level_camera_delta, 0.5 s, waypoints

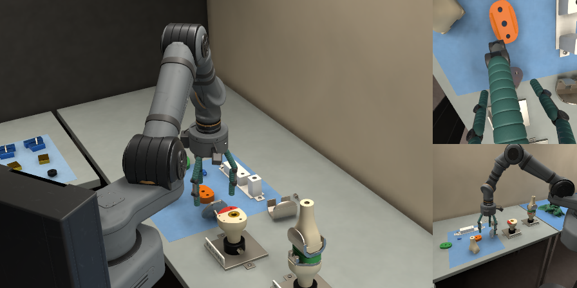R -72 1010 1640, -4 100 7, 55 -3 83, 102. Base. Camera 1081, -3 47 88, 100 5 0

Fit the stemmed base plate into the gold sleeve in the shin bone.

R498540503500500500500 B500500500
